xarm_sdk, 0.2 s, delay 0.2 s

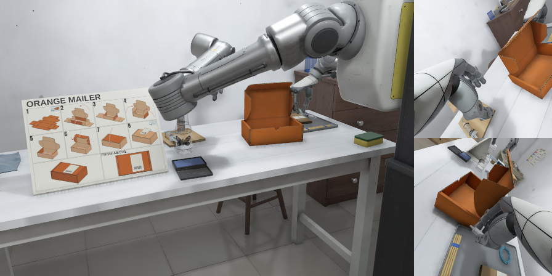R 633 -102 844, 3 2 -100, 20 98 3, 8, tips 16 36 135, 25 62 136, 6 59 135, -11 59 131. L 603 290 963, 12 -7 -99, -84 52 -14, 59, tips 12 -13 134, 25 -88 135, 7 -88 135, -12 -89 131. Base. Camera -699 803 1263, 89 -32 -32, -35 -94 -3
right.set_servo_cartesian([633.0, -102.4, 843.5, 178.3, 1.6, 168.3])
right.set_gripper_position(69)
right.move_thumb(16.0, 35.6, 134.7)
right.move_index(25.0, 61.8, 135.6)
right.move_middle(6.3, 58.8, 134.9)
right.move_ring(-11.5, 59.0, 131.2)
left.set_servo_cartesian([603.4, 290.0, 962.6, -172.2, 0.0, -121.5])
left.set_gripper_position(480)
left.move_thumb(12.5, -13.2, 133.8)
left.move_index(24.7, -88.0, 135.1)
left.move_middle(6.7, -88.0, 135.1)
left.move_ring(-11.5, -89.0, 131.2)
base.move(0.0, 0.0, 0.0)

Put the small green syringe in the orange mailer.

right.set_servo_cartesian([593.8, -100.9, 860.8, 175.3, 2.5, 150.4])
right.set_gripper_position(0)
right.move_thumb(17.1, 55.6, 128.5)
right.move_index(22.9, 51.6, 132.4)
right.move_middle(5.8, 54.5, 133.1)
right.move_ring(-11.2, 55.7, 130.3)
left.set_servo_cartesian([603.7, 290.2, 962.4, -172.2, 0.0, -121.5])
left.set_gripper_position(477)
left.move_thumb(12.1, -13.2, 133.8)
left.move_index(24.6, -87.8, 135.4)
left.move_middle(5.9, -87.9, 135.1)
left.move_ring(-11.5, -88.9, 131.2)
base.move(0.2, -0.2, 0.0)
